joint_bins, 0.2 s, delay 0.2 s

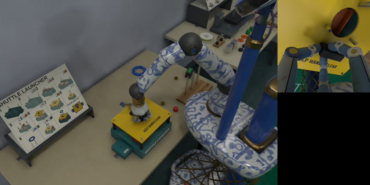R joints -61 36 -1 107 -13 44 149, 309 343 911, 8 -18 -98, 17 -97 20, 20, tips 0 -15 145, 17 9 147, -16 9 146. Torso joints 586. Base. Camera -418 936 2022, 56 -44 -70, -62 -78 0

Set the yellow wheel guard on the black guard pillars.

130 123 130 128 129 133 123 72 128 118 129 135 132 128 120 133 129 128 128 128 128
